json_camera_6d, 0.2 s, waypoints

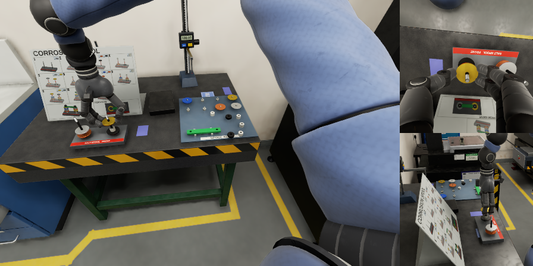R -347 -52 683, -1 72 69, -99 9 -11, 41, tips 0 -33 176, 15 31 178, -15 31 178. Base. Camera 530, 0 -72 -69
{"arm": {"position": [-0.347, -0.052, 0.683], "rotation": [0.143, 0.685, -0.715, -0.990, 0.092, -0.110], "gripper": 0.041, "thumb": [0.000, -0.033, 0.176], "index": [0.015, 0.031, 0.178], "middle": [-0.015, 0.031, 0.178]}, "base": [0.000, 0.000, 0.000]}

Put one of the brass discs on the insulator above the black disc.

{"arm": {"position": [-0.347, -0.031, 0.704], "rotation": [0.151, 0.684, -0.714, -0.989, 0.097, -0.116], "gripper": 0.027, "thumb": [0.000, -0.031, 0.176], "index": [0.015, 0.029, 0.178], "middle": [-0.015, 0.029, 0.178]}, "base": [0.000, 0.000, 0.001]}
